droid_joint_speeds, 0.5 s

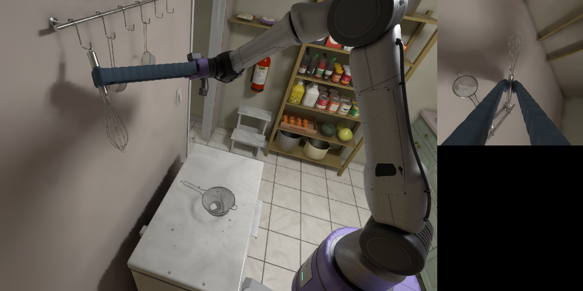R joints 19 31 100 100 84 -100, 882 134 813, 50 87 5, -75 40 53, 19. Torso joints 407. Camera 377 520 1112, 28 -70 -66, -88 -46 12

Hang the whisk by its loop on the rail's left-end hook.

[0.01, 0.13, -0.17, -0.02, 0.04, -0.63, 1.00, 0.000]
